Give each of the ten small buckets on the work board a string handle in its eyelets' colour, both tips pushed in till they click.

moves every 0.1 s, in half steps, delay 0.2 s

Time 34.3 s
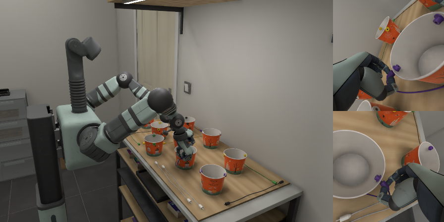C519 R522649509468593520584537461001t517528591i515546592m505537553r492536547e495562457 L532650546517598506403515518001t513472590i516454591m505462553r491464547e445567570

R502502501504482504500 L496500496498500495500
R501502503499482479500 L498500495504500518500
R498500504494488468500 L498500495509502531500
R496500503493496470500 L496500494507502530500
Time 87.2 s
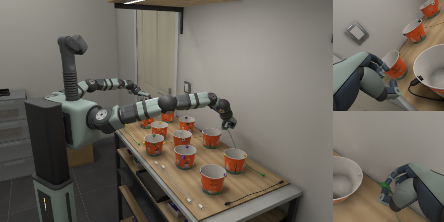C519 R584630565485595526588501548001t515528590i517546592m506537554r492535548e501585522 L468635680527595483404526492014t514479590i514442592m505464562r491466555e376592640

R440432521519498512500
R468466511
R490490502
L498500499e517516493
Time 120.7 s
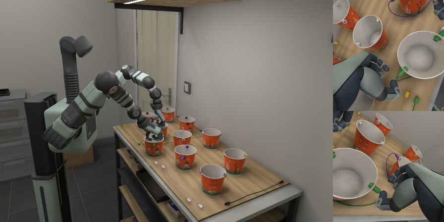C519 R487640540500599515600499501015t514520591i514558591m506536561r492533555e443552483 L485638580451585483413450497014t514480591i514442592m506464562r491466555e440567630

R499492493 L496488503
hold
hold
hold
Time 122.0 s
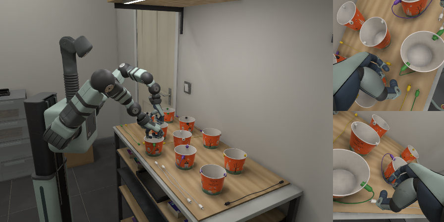C519 R488636537500599515600500501014t514521590i514558591m506536562r492533556e440550479 L484633582451586483413450498013t514479591i514442592m506464562r491466555e436565631

R509512473502474501500
R514516462502466501500
R516518459502462501500
R514518460504462502500
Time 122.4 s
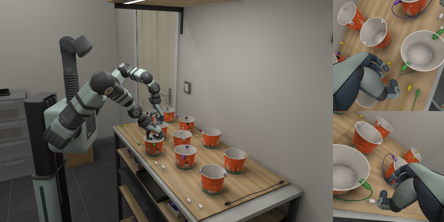C519 R489638535498599515599500512014t514521590i514558591m506536562r492533556e441552473 L484633582451586484413450498013t514479591i514442592m506464562r491466555e436565631

R513514466504466500500
R510512471503470499500
R505508480500480500500
R502502492
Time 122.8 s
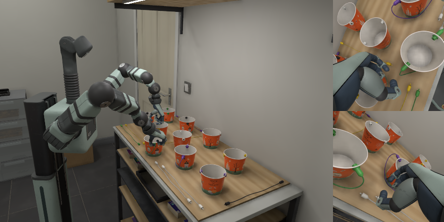C519 R492641527494599516593500538014t514521590i514558591m506536562r492533556e443558457 L484633582451586484413450498013t514479591i514442592m506464562r491466555e436565631

hold
hold
hold
hold
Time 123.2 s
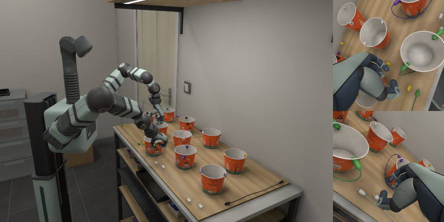C519 R493643524492599515589500546014t514521590i514558591m506536562r492533556e444561453 L484633582451586484413450498013t514479591i514442592m506464562r491466555e436565631

hold
hold
R493520510
R488544519
R487568521
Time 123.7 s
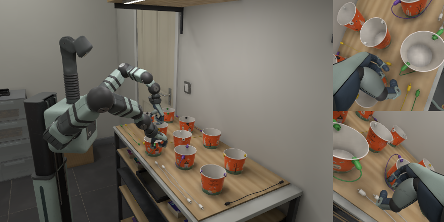C519 R493643524492599515589500545014t514521590i514558591m506536562r492533556e444561453 L484633582451586484413450498013t514479591i514442592m506464562r491466555e436565631

R488578519502502501500e543546522
R490578511e541550516
R495566502e533546510
R496550498e523536507
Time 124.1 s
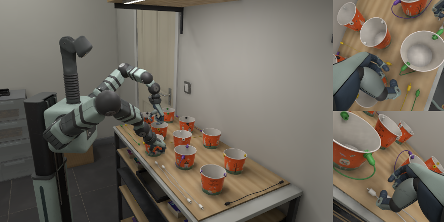C519 R491655529492598515589500545014t514521590i514558591m506536562r492533556e450567457 L484633582451586484413450498013t514479591i514442592m506464562r491466555e436565631

R496534498e515526505
R496518498e508516502
hold
hold
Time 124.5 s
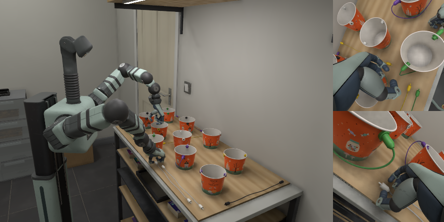C519 R491667529492598516589500545014t514521590i514558591m506536562r492533556e456574459 L484633582451586484413450498013t514479591i514442592m506464562r491466555e436565631

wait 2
Rt500501500i500499500
Rt500505500i500495500
hold
Ri500495500
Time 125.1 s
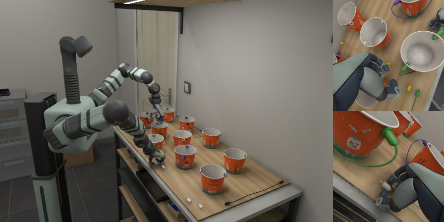C519 R491668529492598516589500545013t514522590i514558591m506536562r492533556e456575459 L484633582451586484413450498013t514479591i514442592m506464562r491466555e436565631

Ri500495500
Ri500495500
Rt500501500i500495500
Rt500502500i500495500
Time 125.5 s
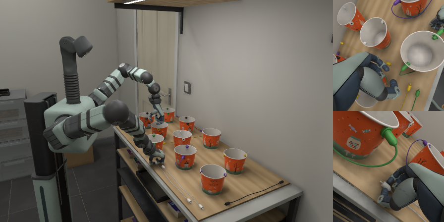C519 R491668529492598516589500545005t514526590i515551592m506536562r492533556e456575459 L484633582451586484413450498013t514479591i514442592m506464562r491466555e436565631

Rt500503500i500495500
Rt500499500i500499500
Rt501503498i501496497m500500499r500500499
Rt501508496i502492495m500500497r500500497
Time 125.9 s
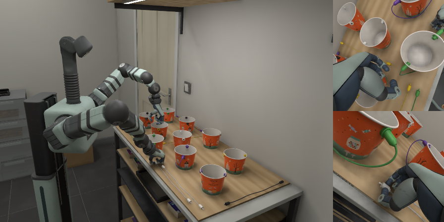C519 R491668529492598516589500545002t514527591i515547593m506536562r492533556e456575459 L484633582451586484413450498013t514479591i514442592m506464562r491466555e436565631

R498498499t501511494i502490493 L499498497
R498488499m500500497 L504494491502504492500
R498472499t501512494i501489493m500500497r500500498 L511490483504510484500
R498446499t501512495r500500498 L516486477505516476500
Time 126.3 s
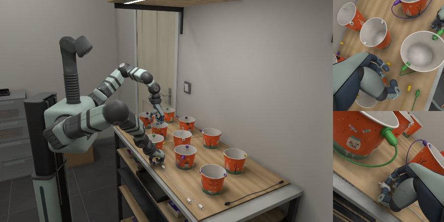C519 R491667529492598516589500545002t515527590i518547592m506536560r492533553e456575459 L484633582452586484413451498013t514479591i514442592m506464562r491466555e436565631

R498424499m500500497r500500498 L519484471506520470500
R498404499r500500498 L521480468505522467500
R498394499 L520478465507522468500e504494491
R501392498513506500500t502512494m500500498r500500498 L520478465507524468500
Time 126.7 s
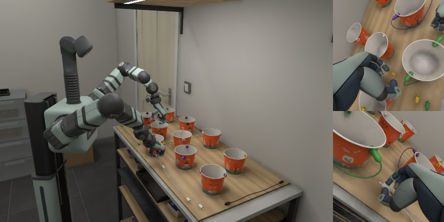C519 R491655529492598516589500545002t514528591i515547592m506537556r492533551e452568458 L489630577467594493406467508013t514479591i514442592m506464562r491466555e435563630

R503400495529512501500e460490442 L518478464508524471500
R507404490535514502500 L517476462508524471500
R509404487537514503500m500501499r500501499 L514476458510524471500
R512404486537514503500 L512474459510524471500
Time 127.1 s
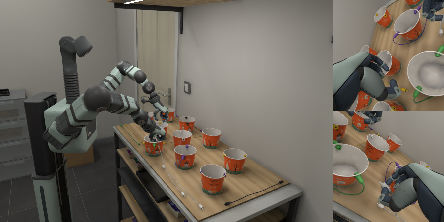C519 R491633529493595529592495539002t515528591i515547592m506537554r492533549e442560451 L494626571488599502403488523013t514479591i514442592m506464562r491466555e436561628

R512404486536516500500 L512474459510526471500
R514404485536516500500 L510474458510526471500
R513406482537514503500m500500499r500501499 L506476456512526472500
R513410473537514503500 L505476455512526472500
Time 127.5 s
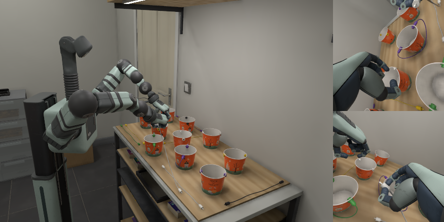C519 R494613527496584553596487527002t515528591i515547592m506537553r492534548e433561439 L498621562510599510409505541013t514479591i514442592m506464562r491466555e436558624

R508412466536516500500 L504476453512526472500
R499410462536516500500 L501478453512526472500
R490410462535514502500e467528459 L497478452513526473500
R488410467535514502500e471526465 L496480451513526473500
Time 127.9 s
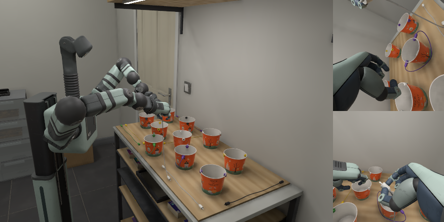C519 R497593521502567574598483512002t515528591i515547592m506537553r492535547e426564430 L500616552532594514421518558013t514479591i514442592m506464562r491466555e436555619

R488412471535514502500e471518472 L494482450513526473500
R489410472536514500500 L493486447513526475500
R489408472536516500500 L490488448513524475500
R493408470535516502500 L488488447513526473500e513498471
